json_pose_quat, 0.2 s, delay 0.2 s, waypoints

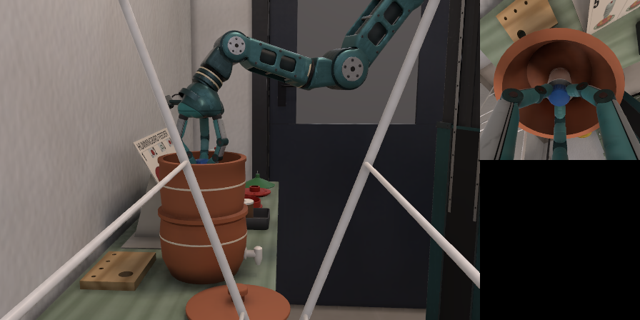R 620 2 246, 0 0 -100, -99 -16 0, 25, tips 0 -21 152, 17 10 151, -19 11 152. Base. Camera 857 1001 418, -30 -94 -17, -95 31 -1
{"arm": {"position": [0.620, 0.002, 0.246], "rotation": [0.000, -0.761, 0.649, 0.001], "gripper": 0.025, "thumb": [0.000, -0.021, 0.152], "index": [0.017, 0.010, 0.151], "middle": [-0.019, 0.011, 0.152]}, "base": [0.000, 0.000, 0.000]}

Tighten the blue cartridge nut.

{"arm": {"position": [0.620, 0.002, 0.249], "rotation": [0.001, -0.758, 0.652, -0.001], "gripper": 0.024, "thumb": [0.000, -0.023, 0.152], "index": [0.018, 0.010, 0.152]}}
